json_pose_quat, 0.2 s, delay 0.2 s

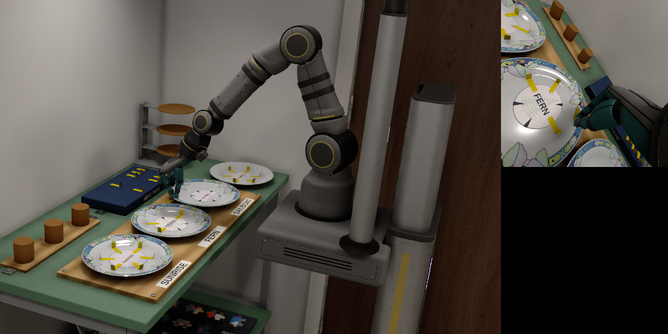R 456 44 64, -13 -4 -99, 95 28 -14, 0, tips 12 33 105, 14 42 105, 6 37 59. Base. Camera -234 1490 731, 30 -89 -34, -94 -34 8
{"arm": {"position": [0.456, 0.044, 0.064], "rotation": [0.041, -0.599, -0.798, 0.054], "gripper": 0.000, "thumb": [0.012, 0.033, 0.105], "index": [0.014, 0.042, 0.105], "middle": [0.006, 0.037, 0.059]}, "base": [0.000, 0.000, 0.000]}

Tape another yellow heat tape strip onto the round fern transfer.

{"arm": {"position": [0.385, 0.074, 0.034], "rotation": [0.041, -0.561, -0.825, 0.059], "thumb": [0.014, 0.040, 0.103], "index": [0.014, 0.041, 0.105]}}
